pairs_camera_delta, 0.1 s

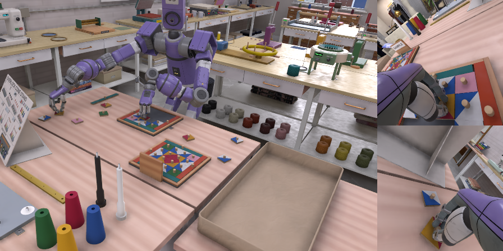R -704 -85 1689, -7 89 46, -92 12 -38, 4, tips 15 37 125, 24 55 126, 6 57 125, -10 41 65. L -241 -56 1688, -6 89 45, 12 -44 89, 5, tips 15 -36 124, 24 -55 125, 6 -57 126, -10 -40 65. Base. Camera 777, 7 -88 -46

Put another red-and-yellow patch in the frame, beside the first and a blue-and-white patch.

R: position x=+1 y=-7 z=-4 grip=-4 thumb thumb_x=+0 thumb_y=+3 thumb_z=-1 index index_x=-1 index_y=-2 index_z=-1 middle middle_x=+0 middle_y=+0 middle_z=+0 ring ring_x=+0 ring_y=+0 ring_z=+0 | L: grip=-3 thumb thumb_x=+1 thumb_y=-1 thumb_z=+0 index index_x=+0 index_y=+2 index_z=-1 middle middle_x=+0 middle_y=+0 middle_z=-1 ring ring_x=+0 ring_y=+0 ring_z=+0 | base forward=+0 left=+0 turn_left=+0.0
